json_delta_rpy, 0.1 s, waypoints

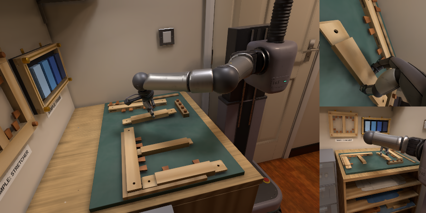R 39 -576 40, 16 26 -95, -99 0 -17, 36, tips 13 14 105, 20 63 105, 5 62 106, -9 34 49. Base. Camera 748 -654 449, -87 14 -46, 20 98 -8

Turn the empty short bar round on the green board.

{"arm": {"position": {"x": -4.1, "y": -3.9, "z": 37.7}, "rotation": {"roll": -2.3, "pitch": -0.2, "yaw": 9.5}, "grip": 0.27, "thumb": {"thumb_x": 1.0, "thumb_y": 14.0, "thumb_z": -2.0}, "index": {"index_x": -0.9, "index_y": -7.0, "index_z": -1.0}, "middle": {"middle_x": -0.3, "middle_y": -6.6, "middle_z": -2.3}, "ring": {"ring_x": 0.0, "ring_y": 1.0, "ring_z": -2.0}}}
